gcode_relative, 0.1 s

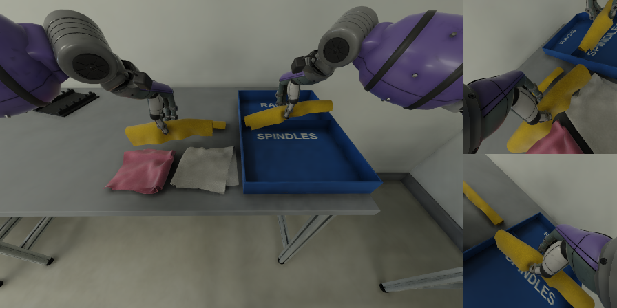R 628 -158 977, 0 0 -100, 97 26 0, 23, tips 19 25 125, 20 65 126, 4 61 126, -13 57 121. L 556 169 978, 0 0 -100, -97 26 0, 22, tips 21 -22 125, 22 -60 126, 3 -57 127, -13 -53 122. Base. Head 0 46. Camera 188 0 1239, 70 0 -72, 0 -100 0

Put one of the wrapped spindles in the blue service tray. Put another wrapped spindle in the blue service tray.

T1 G91 G1 X1.6 Y-2.9 Z-3.0 A0.4 B0.0 C0.0 S8.2
T2 G91 G1 X0.0 Y0.0 Z0.0 A0.0 B0.0 C0.0 S7.3
